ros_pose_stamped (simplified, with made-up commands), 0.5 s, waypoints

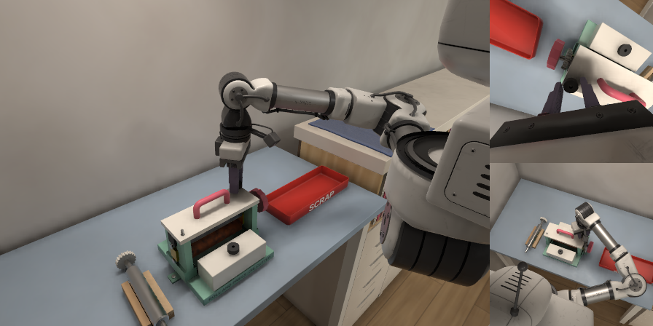R 647 -20 152, 0 1 -100, -61 79 1, 33. Base. Camera 182 360 555, 65 -57 -50, -66 -75 0
pose: {position: {x: 0.6468, y: -0.0205, z: 0.1522}, orientation: {x: -0.322, y: 0.947, z: 0.004, w: 0.002}}
gripper: {position: 0.0335}
base: {forward: 0.0000, left: 0.0000, turn_left: 0.000}

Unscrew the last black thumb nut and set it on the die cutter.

pose: {position: {x: 0.6464, y: -0.0202, z: 0.1530}, orientation: {x: 0.198, y: 0.980, z: 0.004, w: 0.002}}
base: {forward: -0.0002, left: 0.0000, turn_left: 0.000}
